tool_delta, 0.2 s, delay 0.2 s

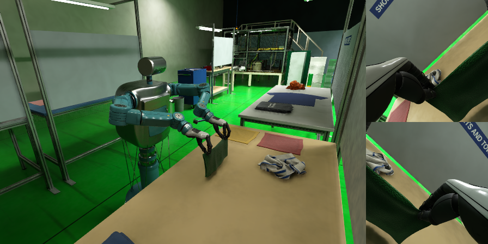R 108 473 864, 32 92 -23, 75 -40 -53, 0, tips 16 36 125, 21 50 126, 6 49 125. L 225 475 1031, 33 92 -22, -76 39 52, 0, tips 15 -36 125, 21 -49 125, 4 -51 125. Base. Camera 1435, -1 34 94, 100 3 0

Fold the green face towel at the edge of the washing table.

R485502500499499500500t505541478i497473486m499488493 L516498501501501501500t506460478i497525485m501514492 B500500500
